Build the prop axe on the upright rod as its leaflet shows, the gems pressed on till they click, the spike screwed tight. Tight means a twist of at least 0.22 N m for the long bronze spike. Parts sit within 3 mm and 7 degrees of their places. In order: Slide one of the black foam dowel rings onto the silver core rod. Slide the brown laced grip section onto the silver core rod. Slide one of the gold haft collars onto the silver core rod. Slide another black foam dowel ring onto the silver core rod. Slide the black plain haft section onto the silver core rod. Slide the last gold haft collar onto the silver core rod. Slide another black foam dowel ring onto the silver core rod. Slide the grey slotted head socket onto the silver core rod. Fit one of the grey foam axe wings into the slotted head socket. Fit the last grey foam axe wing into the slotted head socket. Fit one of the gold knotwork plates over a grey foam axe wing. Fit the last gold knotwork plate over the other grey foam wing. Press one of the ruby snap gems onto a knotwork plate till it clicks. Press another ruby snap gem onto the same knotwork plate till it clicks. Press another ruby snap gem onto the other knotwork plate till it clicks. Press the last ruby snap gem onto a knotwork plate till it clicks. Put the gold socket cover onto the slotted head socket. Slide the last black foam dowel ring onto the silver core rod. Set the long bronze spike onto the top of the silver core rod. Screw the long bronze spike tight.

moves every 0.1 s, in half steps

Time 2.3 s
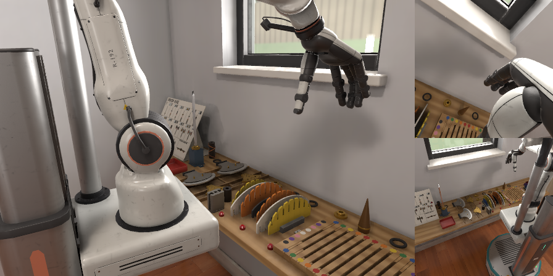C516 R575534443500600500590500544136t521485675i530648677m506649678r482650673l460647646e448456402

hold
B497503502
B491511505
B482522510
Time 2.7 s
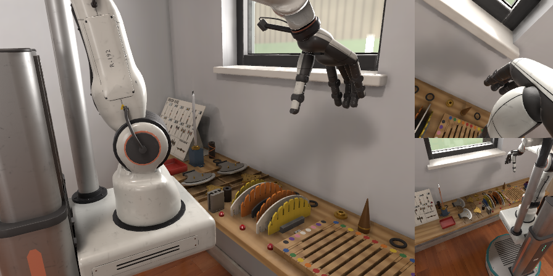C516 R571534446499600500589501545136t521485675i530648677m506649678r482650673l460647646e445456403

B474532515
B467539519
B464543521
B462545522
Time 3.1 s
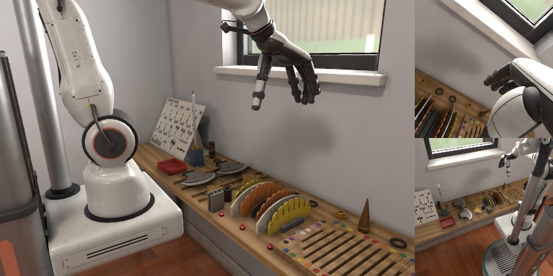C516 R547534462500600500586500550136t521485675i530648677m506649678r482650673l460647646e426456411

R500500500 B463544522
B467539519
B472533516
B480524512
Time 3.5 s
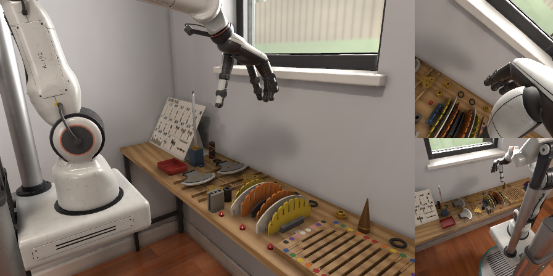C516 R523534476500600500584500555136t521485675i530648677m506649678r482650673l460647646e404456418

B489513507
hold
hold
hold
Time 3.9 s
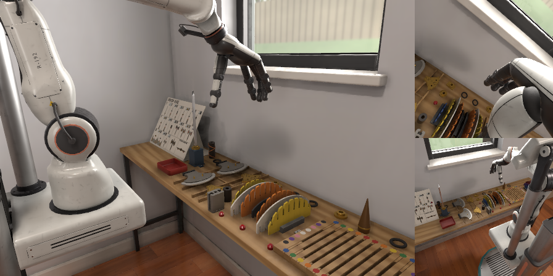C516 R521534477500600500583500555136t521485675i530648677m506649678r482650673l460647646e400456420

hold
hold
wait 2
Ri499500500m500493500r500499500
Ri496500500m500459494r500474501l501492504
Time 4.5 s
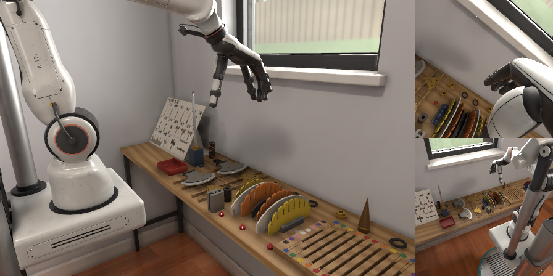C516 R521534478500600500583500555136t521485675i530649677m506647678r482649673l460647646e400456420

Ri494500500m501425465r501432485l504456509
Ri493500499m503431440r503415443l509417484
Rm504464441r503446429l509423442
Rm502490467r502482446l505464438
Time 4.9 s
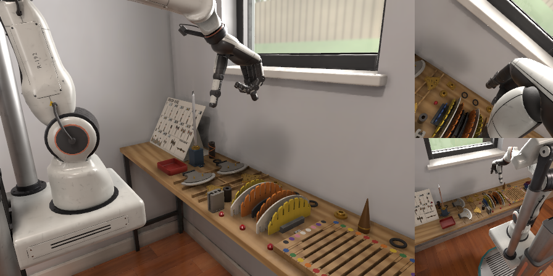C516 R521534478500600500583500555099t521484675i522644678m509564618r485558617l470559625e400456420

Rm500498488r501499479l500497462
Rr500500493l500501491
Rt500502500i500499500l501500494
R504506501500502500500t500507501i500494500r500500498l501500496
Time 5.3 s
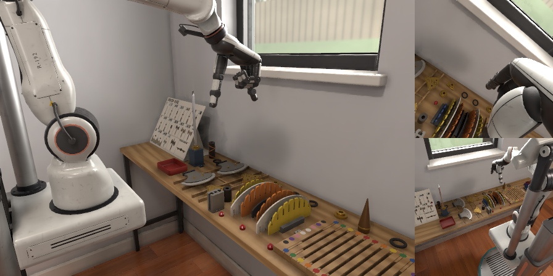C516 R521534478500600500583500555095t522485675i521641678m509562606r486557595l470555588e400456420

R513514503497504500500t500512501i500492500
R526530507496508502500t500515501i500492499
R538542511494514500500t500513500i500491499
R550558519493520499500t500512500i500489500
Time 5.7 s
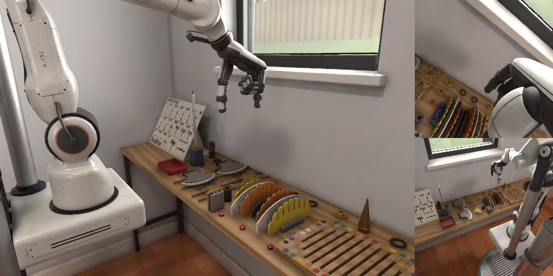C516 R526541479498600497587503550072t522502677i521630678m509562606r486557594l470555585e407455422

R558568524493524499500t500512500i500488500
R563574531491528498500t500512500i500488500
R564574536493532496500t500510500i500489495
R561572539494534495500t500509495i500488486
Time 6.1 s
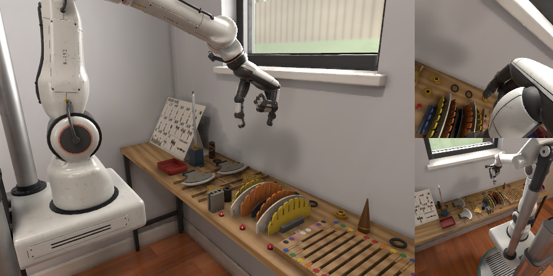C516 R539556485496600491595507530049t522517677i522613677m509562606r486557594l470555585e425455430

R558568543495534493500t500509489i502488480
R553564543495536493500t500509485i500497491
R548562542497536492500t500504491i501498493
R546560545498536490500t501505489
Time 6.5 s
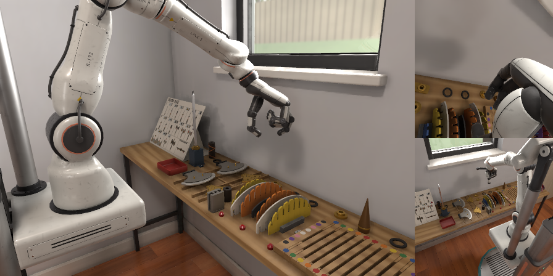C516 R551571494495599489600505503032t522529662i523603660m509562606r486557594l470555585e443460443

R543560542499536492500t502506494i501495497
R541562541501534490500t503502496i500499500
R540566540504534490500t502500499
R538574533506534490500t500499499
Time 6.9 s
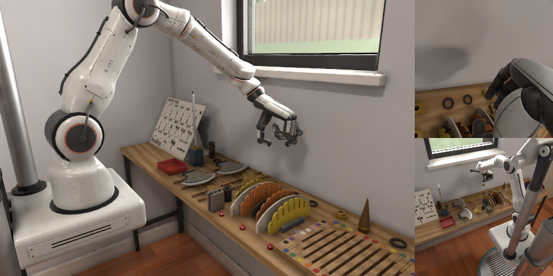C516 R561585503497599490597500476027t525532656i523600657m509562606r486557594l470555585e457470457

R539586526509532489500t498500499i500501500
R538592511512526489500
R537594500515520492500
R533594486515512495500
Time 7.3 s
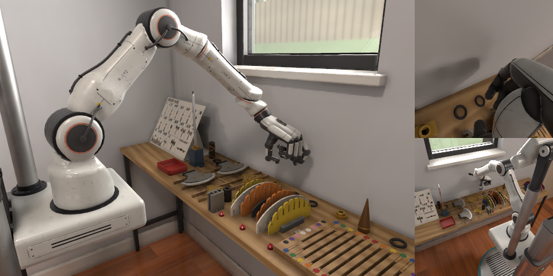C516 R569606507501600498590498457028t523532655i523601657m509562606r486557594l470555585e469483466

R531592476515506495500
R525578474512502495500
R519562474511498496500
R511542481508498497500
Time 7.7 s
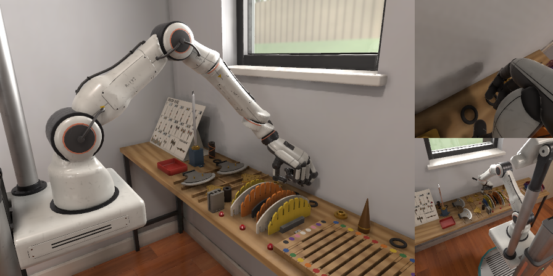C516 R575623503503600507589500455028t523532655i523601657m509562606r486557594l470555585e476491466

R507526485505500497500
R502508494
hold
hold
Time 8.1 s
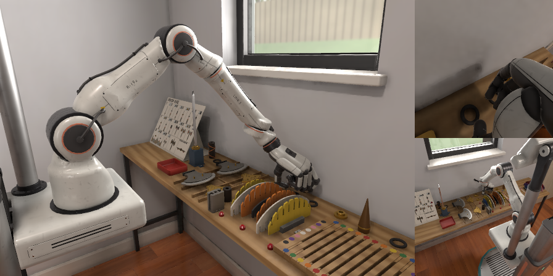C516 R576627501505599509589500455028t523532655i523601657m509562606r486557594l470555585e478492465

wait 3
R500498497
R500496497
hold
hold
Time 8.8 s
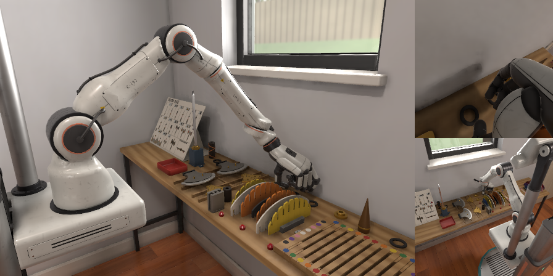C516 R576627501505599509589500455028t523532655i523601657m509562606r486557594l470555585e478492465

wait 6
R498502509
R497508519
R496518523
R494524522
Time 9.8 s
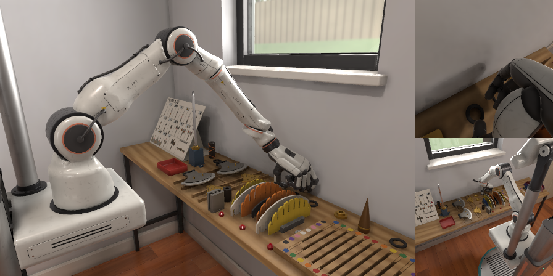C516 R576629504505599509589500455028t523532655i523601657m509562606r486557594l470555585e478495467

R497524513
R499518504
R498510499
hold
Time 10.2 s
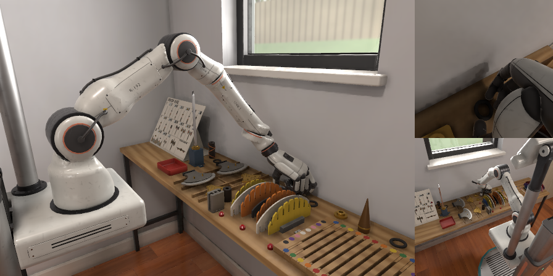C516 R576634506505599509589500455028t523532655i523601657m509562606r486557594l470555585e480498469

hold
hold
R501502498
R500506500
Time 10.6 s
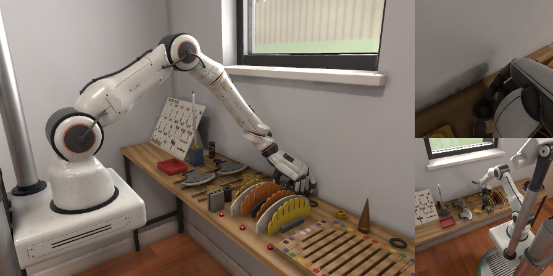C516 R576634506505599509589500455028t523532655i523601657m509562606r486557594l470555585e480498469

R498504499
hold
hold
R498502499
R498506499
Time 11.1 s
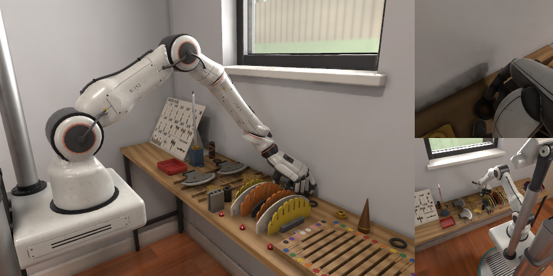C516 R576635506505599509589500455028t523532655i523601656m509562606r486557594l470555585e480499469

hold
hold
R501502496
R502498494
R501500496
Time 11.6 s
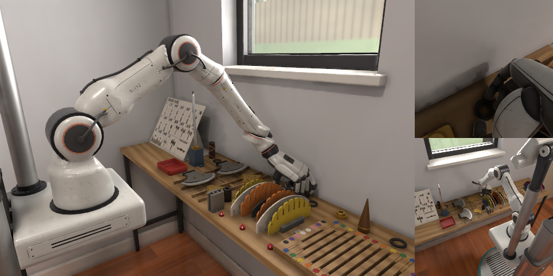C516 R576635506505599509589500455028t523532654i523600656m509562606r486557594l470555585e480499469

R500502497
hold
Rt501505500i500498500
Rt501507500i500495500
hold
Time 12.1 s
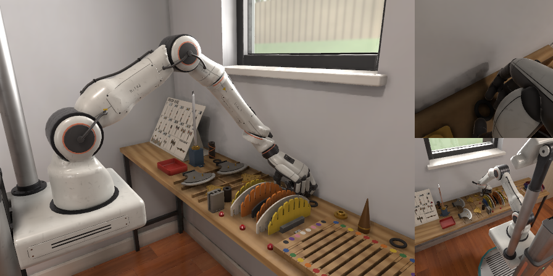C516 R576635506505599509589500455023t524536654i524598656m509562606r486557594l470555585e480499469

Rt500504500i500495500
R497502497t500498500i500499500
Rt500500499i500498499m500500498r500500499l500501499
Rt500501499i501497499m500499495r500500496l501501497
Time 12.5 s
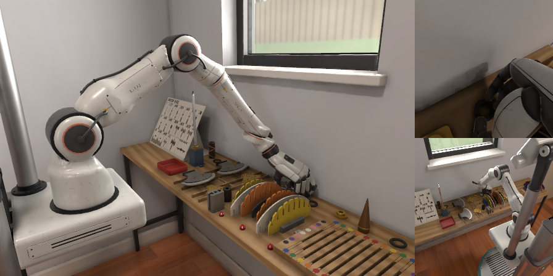C516 R576635506505599509589500455020t524537654i524596656m509562605r486557593l470555584e480499469

Rt500503499i501496499r500500496l501500496
Rt500503500m500500495r500500496l501500496
Rm500500496r500501496l500501497
R498500499m500501496l500501497
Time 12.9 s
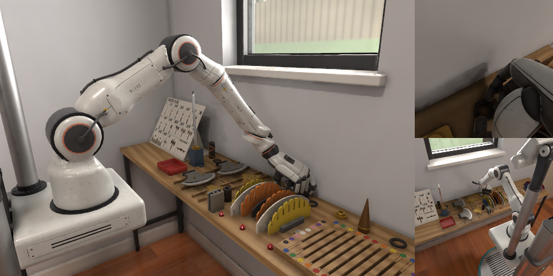C516 R576635506505599509589500455019t524538654i524595656m509561599r486557588l470556580e480499469

R498494499r500501498l500501498
R498486499r500501498
R498472499t500504499i500497500m500500499
R498464499t500505499i500496500m500501497r499501498l500501498
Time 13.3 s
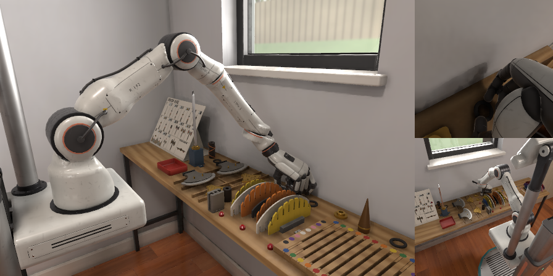C516 R576632506505599509589500455019t524538654i524594656m509562596r486558585l469557577e479497468

R498468499t501503499i500498499r499501497l500501497
R498478499i500498499r500501498l501500499
R500488500r500501500
Rm500499501r500500501
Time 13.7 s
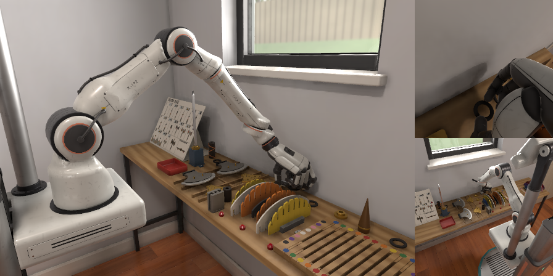C516 R576627506505599509589500455019t524539654i524595656m509563593r486559583l470558576e478494467

hold
hold
R492492503500496500500
R484484510500494500500
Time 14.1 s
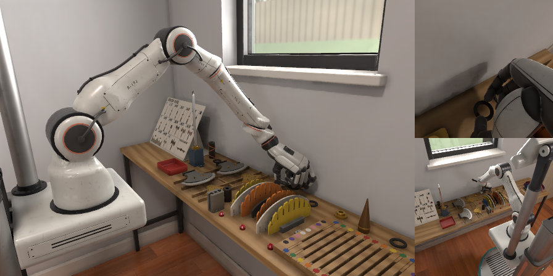C516 R575626507505599509590500457018t525539654i524595656m509562594r486559584l470558576e477493467

R470470522501490498500
R457460532503484500500
R444446544503478500500l500500501
R436440550502474501500t500502499
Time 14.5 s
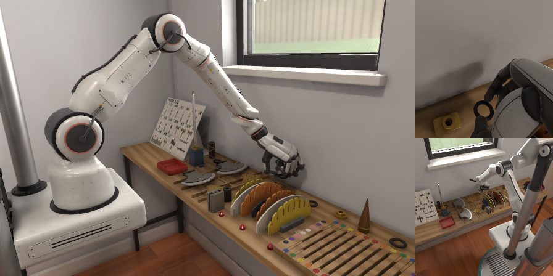C516 R567618514504599511594499467018t525539654i524595656m509562594r486559584l469558576e470485466

R432436555502472501500t500503499i501497499l501500500
R433436556502470501500i501496499m500501498r500501498l501501498
R435436557503468500500t500504499i501495498m500501497r500501497l500501497
R433436559503470500500t500505499m501501497r500501497
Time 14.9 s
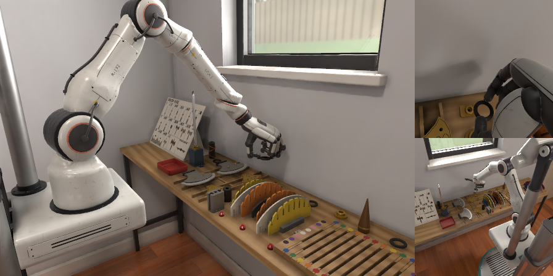C516 R551603528503599513600498491019t524539654i524594656m509563592r486560582l469559574e459475464

R435434560502470501500i500494498m501501497r500501498l500501498
R436434561502468501500r499501498
R436434561502466501500
R435436563502464501500i501495498
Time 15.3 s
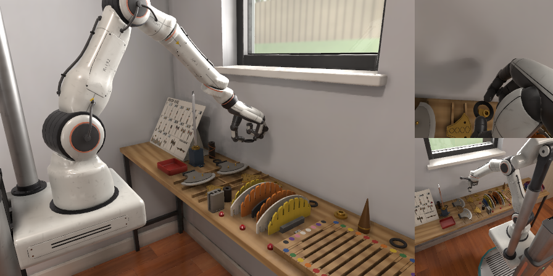C516 R537588542501599514599497516019t524538655i524594656m510564590r485561580l469560573e448468460

R439436564502466501500
R438434566502466501500
R438434566500464503500
R439434564499464502500
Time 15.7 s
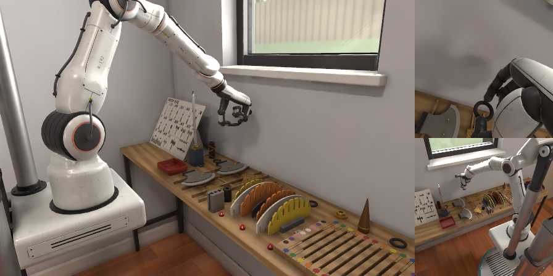C516 R523575557497599513591497541019t524538655i524594656m510564590r485561580l469560573e442464458

R438432566500464500500
R437434564502464501500
R437434564500464503500
R437432564499464502500
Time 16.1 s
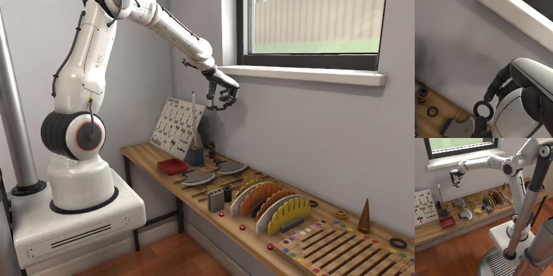C516 R510561572495599510577497564019t524538655i524594656m510564590r485561580l469560573e438463458

R435432563499464502500
R434432562500464503500
R434432562500464503500
R436434559500466503500
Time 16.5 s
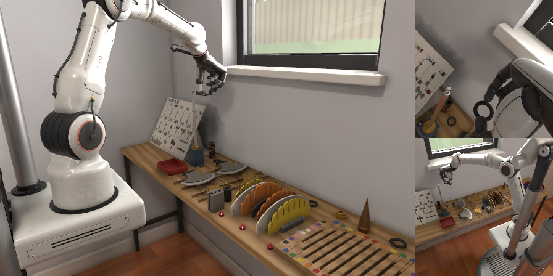C516 R496546586493600507558499582019t524538655i524594656m510564590r485561580l469560573e436464461

R443444551500470503500
R455456540500476503500
R472482523500486503500
R488506508500494503500
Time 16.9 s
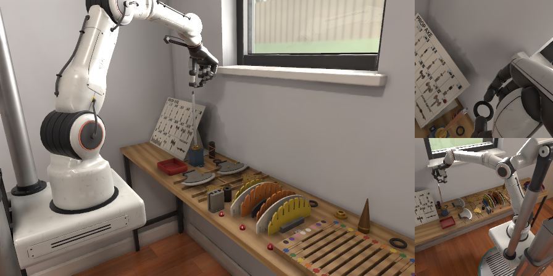C516 R487540593491600504545500589019t524538655i524594656m510564590r485561580l469560573e436466466

R496510502
Rt501504499i501497499
Rt501502499i500498499m500499501r500500501l501499501
Rm499499503r500499502l501499502
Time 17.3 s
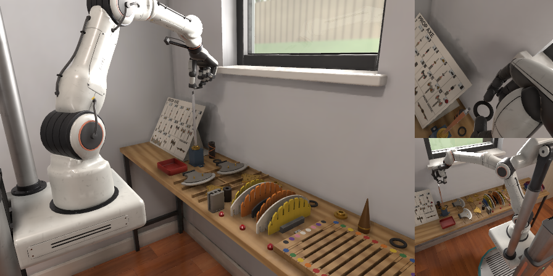C516 R487541594491599504545500589019t525538655i524594656m510563590r485560580l469559573e437467466

R500498497502500501500m499499504r500499503l501499503
R496498499503500503500l501499502
R489498498506500505500
R479498500509500511500
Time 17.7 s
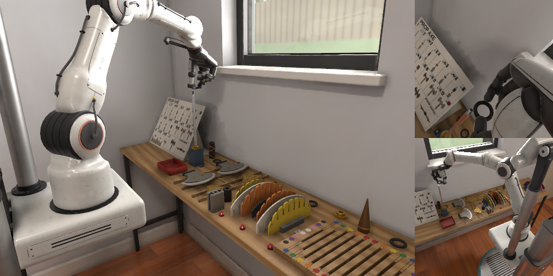C516 R485541594488599507545499589019t525538655i524594656m509563594r485559583l469558575e437466466

R475502502512500513500m500500501r500500501l501500501
R477510502511500512500
R484520500508500509500t500503499
R493528499
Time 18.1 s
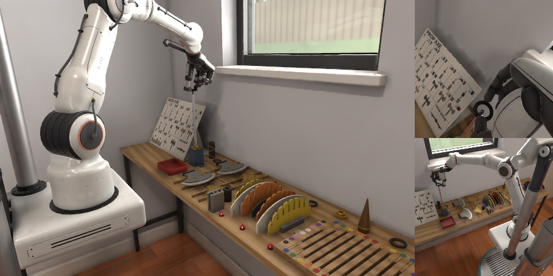C516 R481545595480597514545496589019t525538654i524594656m509563594r486559584l470558576e436465464

R498530496502500504500
R500526494503500508500t500502499
R501520496507500514500
R504522495511500520500
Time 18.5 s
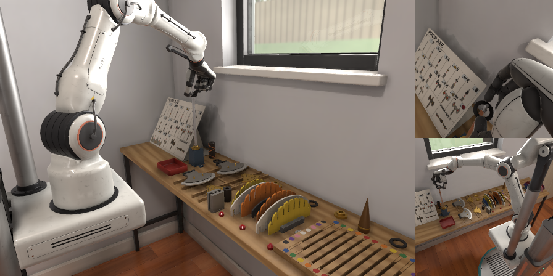C516 R480551595473595517545497589019t525538654i524594656m509563595r486559584l470558576e438466465

R504526495515498529500t500503499
R504528495517498533500t500504499i501497499m500500499r500500499l500500499
R507534495517500533500i501496499m500500497r500501497l500501498
R504552495512500523500t500505499m500501496l500501497
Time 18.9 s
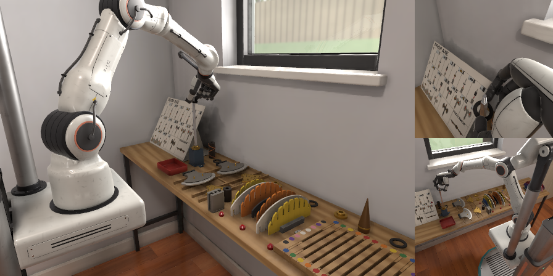C516 R480558596453584527545497589019t524539654i525594656m509563592r486560582l469559575e444469467

R501572496508500512500i500495498r500501497
R500590497m500501498r500501498
R500596497l500500499
R498596496t500505498
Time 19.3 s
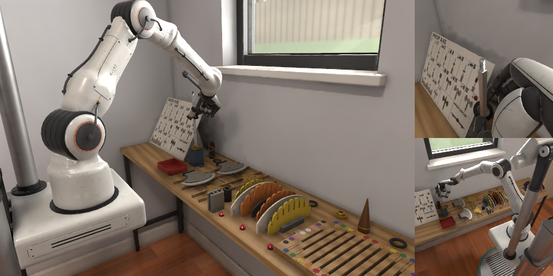C516 R480578596450582528544497590019t524539655i524594656m509564590r486561580l468559573e450475472

R500594497
R500596497
R500594497
R500580497
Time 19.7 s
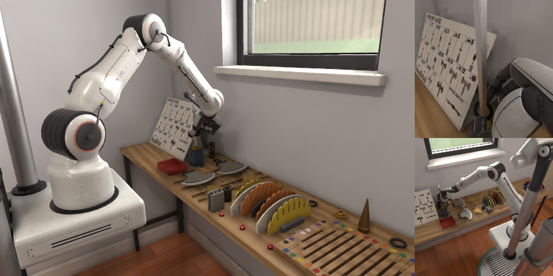C516 R480599595450582528544497590019t524539654i524594656m509564590r486561580l468559573e455484479

R500566497
R500546497
R498530499
R498514499
